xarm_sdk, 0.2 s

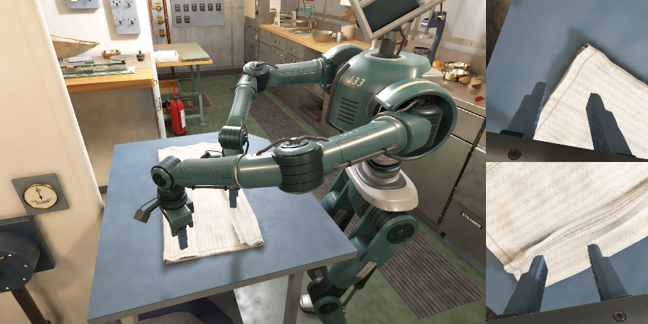R 444 82 917, -1 0 -100, -13 -99 0, 44. L 594 233 911, 0 -1 -100, 50 -86 1, 44. Base. Camera 457 805 1490, -5 -85 -52, -100 6 0
right.set_servo_cartesian([444.2, 82.4, 917.0, 179.9, 0.4, -7.2])
right.set_gripper_position(342)
left.set_servo_cartesian([593.8, 233.3, 910.8, 179.6, 0.2, 30.1])
left.set_gripper_position(339)
base.move(0.0, 0.0, 0.0)

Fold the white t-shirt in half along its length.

right.set_servo_cartesian([431.5, 107.1, 914.0, 179.9, 0.4, -1.2])
left.set_servo_cartesian([595.4, 227.2, 909.8, 179.4, -0.2, 25.1])
base.move(0.0, 0.2, 0.0)
